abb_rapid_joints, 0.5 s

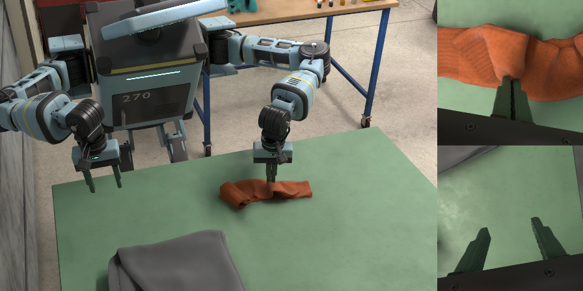R joints 130 39 -82 86 99 -98 -123, 573 -216 174, 2 11 -99, -15 -98 -11, 58. L joints 131 50 -106 103 94 -80 34, 523 269 36, 1 0 -100, -31 -95 -1, 2. Torso joints 349. Base. Camera 1702 -267 1091, -77 24 -59, 30 95 0
T_ROB_R: MoveAbsJ [129.6,39.3,-82.1,86.0,99.0,-98.1,-122.8], vmax, fine, tool0;
T_ROB_R: g_MoveTo 58.3;
T_ROB_L: MoveAbsJ [130.9,49.8,-105.9,102.7,93.7,-80.2,33.7], vmax, fine, tool0;
T_ROB_L: g_MoveTo 2.1;
Set_torso [349.3];
Set_base [0.0,0.0,0.0];

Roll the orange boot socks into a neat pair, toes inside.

T_ROB_R: MoveAbsJ [129.6,39.2,-82.2,86.0,99.0,-98.1,-122.9], vmax, fine, tool0;
T_ROB_L: MoveAbsJ [129.7,51.3,-106.5,105.1,92.2,-79.2,36.0], vmax, fine, tool0;
T_ROB_L: g_MoveTo 3.0;
